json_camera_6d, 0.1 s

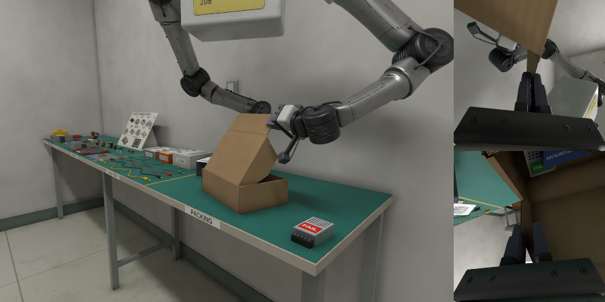R 22 -26 946, -67 70 -24, 43 10 -90, 16. L 137 -87 744, -49 -14 86, -71 -50 -49, 3. Base. Camera 292, 0 -99 -16
{"right": {"position": [0.022, -0.026, 0.946], "rotation": [0.607, 0.705, 0.367, 0.429, 0.098, -0.898], "gripper": 0.016}, "left": {"position": [0.137, -0.087, 0.744], "rotation": [-0.498, 0.855, -0.146, -0.713, -0.499, -0.493], "gripper": 0.003}, "base": [0.000, 0.000, 0.000]}

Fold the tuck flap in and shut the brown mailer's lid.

{"right": {"position": [0.023, -0.026, 0.947], "rotation": [0.603, 0.704, 0.375, 0.437, 0.102, -0.894], "gripper": 0.015}, "left": {"position": [0.139, -0.086, 0.744], "rotation": [-0.505, 0.850, -0.148, -0.710, -0.507, -0.488], "gripper": 0.000}, "base": [0.000, 0.000, 0.000]}
